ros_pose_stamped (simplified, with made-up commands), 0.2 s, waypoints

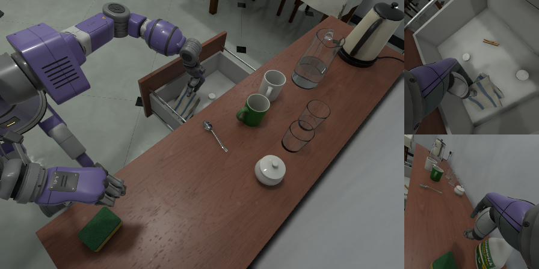R 509 99 1033, 17 20 -97, 62 74 26, 21, tips 15 22 124, 15 73 125, 7 43 74, -10 40 66. L 235 611 724, 3 -50 -87, -1 -87 50, 0, tips 13 -37 125, 17 -53 126, 6 -45 63, -10 -43 56. Camera 728 101 1545, -32 41 -85, 70 71 8
right_pose: {position: {x: 0.5093, y: 0.0994, z: 1.0327}, orientation: {x: 0.338, y: 0.932, z: 0.123, w: 0.047}}
right_gripper: {position: 0.0213}
right_thumb: {thumb_x: 0.0149, thumb_y: 0.0216, thumb_z: 0.1242}
right_index: {index_x: 0.0151, index_y: 0.0726, index_z: 0.1252}
right_middle: {middle_x: 0.0067, middle_y: 0.0432, middle_z: 0.0742}
right_ring: {ring_x: -0.0099, ring_y: 0.0405, ring_z: 0.0657}
left_pose: {position: {x: 0.2350, y: 0.6111, z: 0.7243}, orientation: {x: 0.966, y: -0.004, z: 0.015, w: 0.257}}
left_gripper: {position: 0.0000}
left_thumb: {thumb_x: 0.0133, thumb_y: -0.0370, thumb_z: 0.1253}
left_index: {index_x: 0.0171, index_y: -0.0533, index_z: 0.1262}
left_middle: {middle_x: 0.0064, middle_y: -0.0449, middle_z: 0.0625}
left_ring: {ring_x: -0.0104, ring_y: -0.0430, ring_z: 0.0556}

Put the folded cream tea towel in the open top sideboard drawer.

right_pose: {position: {x: 0.5092, y: 0.0993, z: 1.0328}, orientation: {x: 0.338, y: 0.932, z: 0.123, w: 0.047}}
right_gripper: {position: 0.0215}
right_thumb: {thumb_x: 0.0148, thumb_y: 0.0217, thumb_z: 0.1242}
right_index: {index_x: 0.0149, index_y: 0.0724, index_z: 0.1248}
right_middle: {middle_x: 0.0066, middle_y: 0.0440, middle_z: 0.0736}
right_ring: {ring_x: -0.0099, ring_y: 0.0404, ring_z: 0.0658}
left_pose: {position: {x: 0.2350, y: 0.6344, z: 0.7050}, orientation: {x: 0.956, y: -0.003, z: 0.016, w: 0.294}}
left_gripper: {position: 0.0002}
left_thumb: {thumb_x: 0.0160, thumb_y: -0.0557, thumb_z: 0.1186}
left_index: {index_x: 0.0192, index_y: -0.0363, index_z: 0.1194}
left_middle: {middle_x: 0.0064, middle_y: -0.0447, middle_z: 0.0632}
left_ring: {ring_x: -0.0103, ring_y: -0.0425, ring_z: 0.0562}
